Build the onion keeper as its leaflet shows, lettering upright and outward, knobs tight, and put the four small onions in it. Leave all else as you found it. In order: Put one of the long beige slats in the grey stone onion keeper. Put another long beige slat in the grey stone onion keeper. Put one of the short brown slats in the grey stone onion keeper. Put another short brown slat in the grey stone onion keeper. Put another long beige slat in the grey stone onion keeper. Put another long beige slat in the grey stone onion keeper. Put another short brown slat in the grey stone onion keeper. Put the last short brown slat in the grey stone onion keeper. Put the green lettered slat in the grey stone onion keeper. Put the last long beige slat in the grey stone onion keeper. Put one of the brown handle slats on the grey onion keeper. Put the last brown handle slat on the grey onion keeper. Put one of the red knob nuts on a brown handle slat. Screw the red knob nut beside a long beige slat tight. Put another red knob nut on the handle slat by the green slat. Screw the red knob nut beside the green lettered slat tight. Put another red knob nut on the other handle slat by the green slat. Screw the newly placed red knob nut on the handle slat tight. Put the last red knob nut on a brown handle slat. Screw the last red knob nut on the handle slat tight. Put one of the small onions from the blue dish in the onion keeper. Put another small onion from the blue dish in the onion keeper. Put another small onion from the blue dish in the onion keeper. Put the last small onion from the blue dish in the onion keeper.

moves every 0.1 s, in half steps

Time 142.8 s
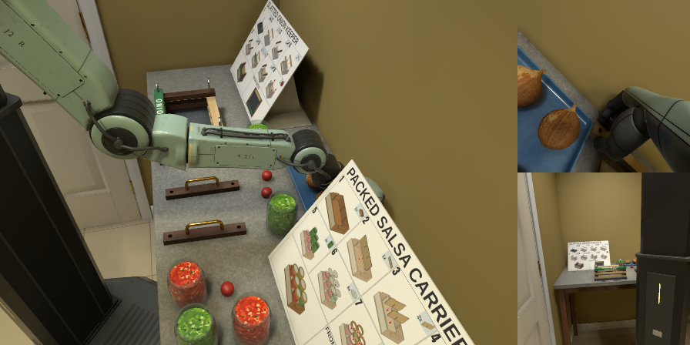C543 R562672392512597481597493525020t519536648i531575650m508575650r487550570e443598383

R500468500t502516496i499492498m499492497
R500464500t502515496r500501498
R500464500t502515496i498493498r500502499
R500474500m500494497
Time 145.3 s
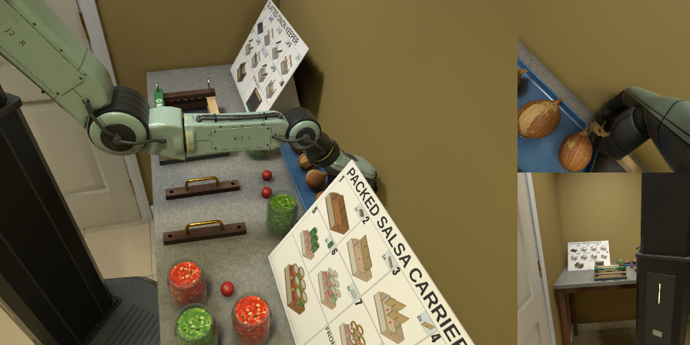C543 R559668403512597481597493525020t519536649i531576650m508573649r486552567e440600387

Ri500501500
Rt500499500m500501500
Ri500501500m500502500
Rt500497499i500502499m500504500
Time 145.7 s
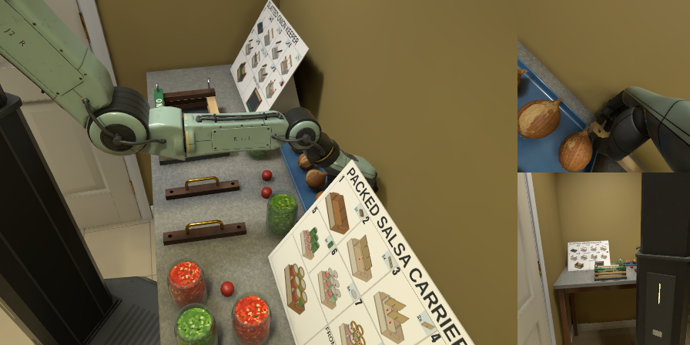C543 R559668403512597481597493525023t519534649i532578650m508574649r486552567e440600387

Rt500494500i500506500m500508501r500498503
Rm500507501r500497507
Rt501498500i499503500m500508501r500497508
Rm500507501r500499507
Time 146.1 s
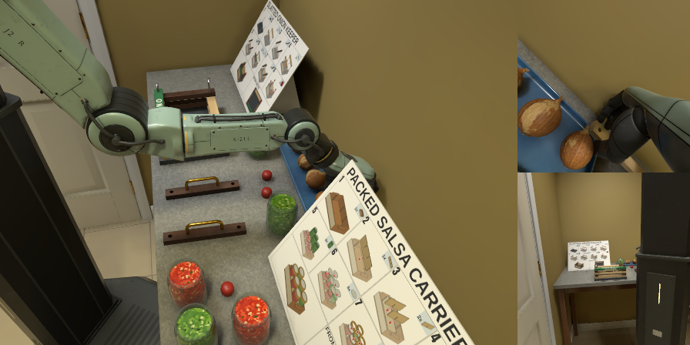C543 R558668403512597481597493525034t519529648i531583650m508580649r487549574e440600387

Rm500507501r500500505
Rr500500503
Rm500506501
Rm500506501r500500501
Ri500499500m500503500
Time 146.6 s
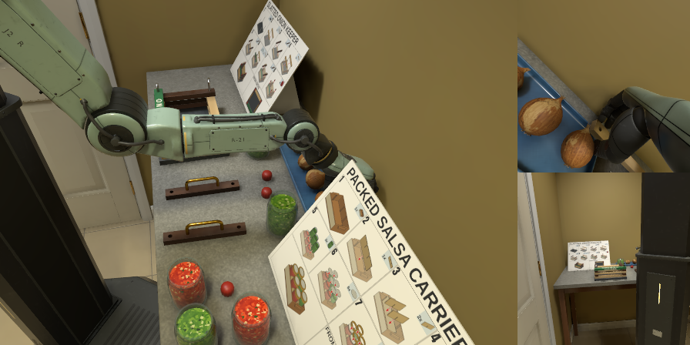C543 R558668403512597481597493525035t520529648i531583650m508583650r487549579e440600387

R507494496501498497500t500502500m500499500
R507492488501496494500t500508499i500496500m500496499r500500498
R506494479500498493500t501515497i499493499m499493498r500500496
R505500471502498492500t500498500i500501500m500502500r500500501
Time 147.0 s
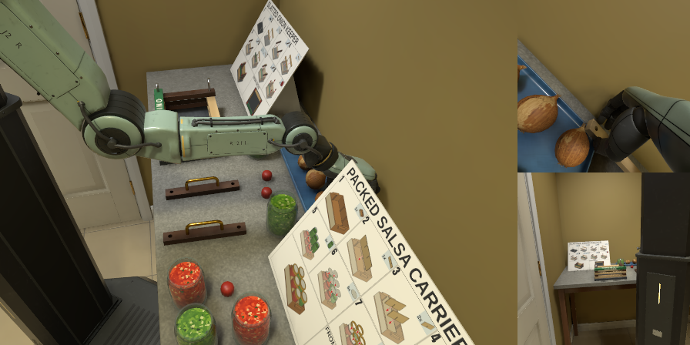C543 R559667401516597481596489526022t520537647i530579650m508578649r487549577e438601386

R506506465502498492500t499493501
R507512464500498493500t499490502
R508512466499500496500t500496501
R509512470501500497500
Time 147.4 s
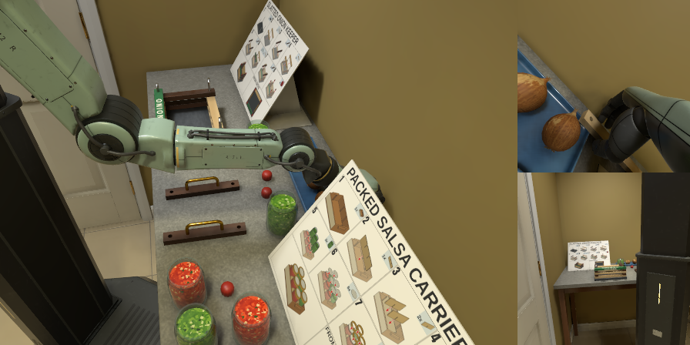C543 R561669393521596482595484527034t519529649i531582650m508582649r487549580e437601383

R507512478501500497500t500501500
R501516487t500501500
R501512494
R501508497
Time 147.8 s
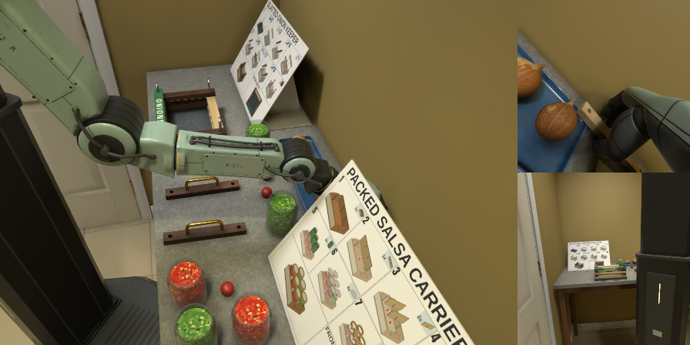C543 R562672390522596483595483527033t519530649i531582650m508582649r487549580e438601382

R500504500
hold
hold
hold
Rt500503500i500497500m500497500
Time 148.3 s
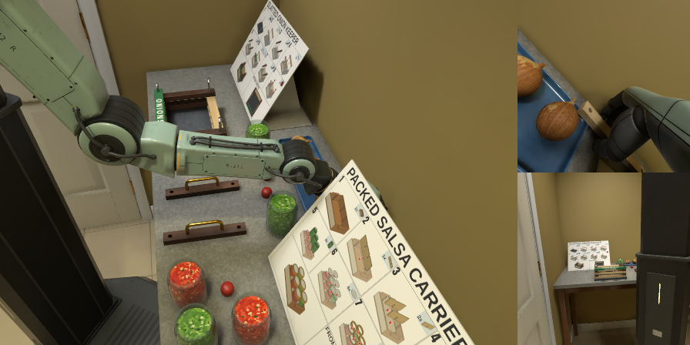C543 R562673390522596482595483527033t519530649i531582650m508582649r487549580e439601382

Rt500505500i500496500m500496500
Ri500496500m500496500
Rt500504500i500496500m500496500
Rt500504500i500496500m500501500
